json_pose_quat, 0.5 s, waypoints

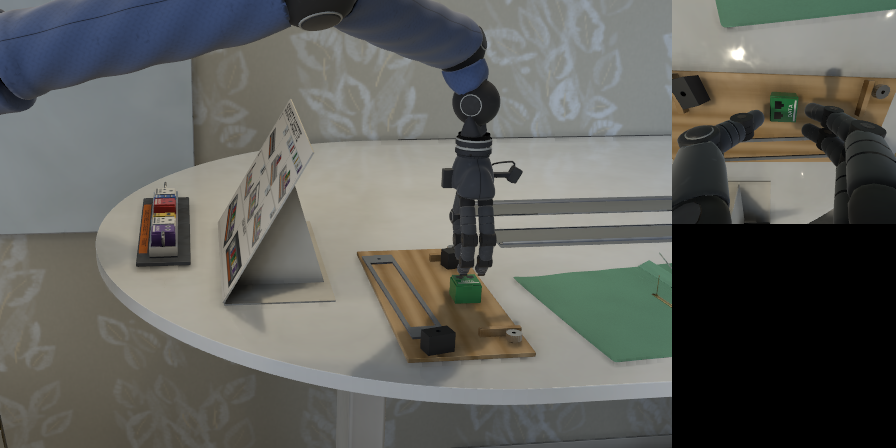R 913 -344 1135, -1 -3 -100, -32 -95 4, 52, tips 0 -38 176, 15 36 178, -15 36 178. Base. Camera 26 -1664 1728, 41 85 -32, 90 -43 2
{"arm": {"position": [0.913, -0.344, 1.135], "rotation": [0.018, 0.987, -0.161, -0.004], "gripper": 0.052, "thumb": [0.000, -0.038, 0.176], "index": [0.015, 0.036, 0.178], "middle": [-0.015, 0.036, 0.178]}, "base": [0.000, 0.000, 0.000]}

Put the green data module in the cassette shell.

{"arm": {"position": [0.913, -0.344, 1.096], "index": [0.015, 0.037, 0.178]}}
